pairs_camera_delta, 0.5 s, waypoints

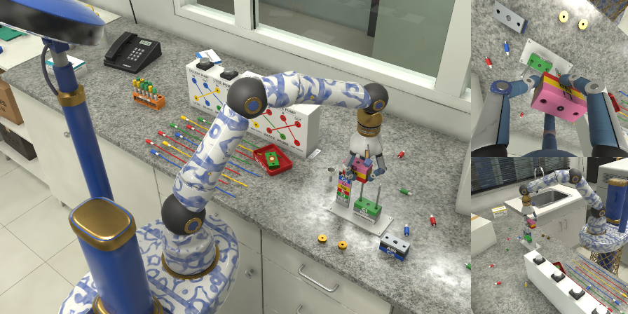R 355 46 1419, 5 77 64, -77 -38 52, 36, tips 0 -25 145, 23 13 146, -23 14 146. Base. Camera 2036, -5 -77 -64

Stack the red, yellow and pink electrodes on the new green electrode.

position x=+40 y=+3 z=-7 rotation rx=+0.1 ry=+0.2 rz=-0.2 grip=-15 thumb thumb_x=+0 thumb_y=+13 thumb_z=-5 index index_x=-21 index_y=-9 index_z=-9 middle middle_x=+20 middle_y=-10 middle_z=-9 | base forward=+0 left=+0 turn_left=+0.0
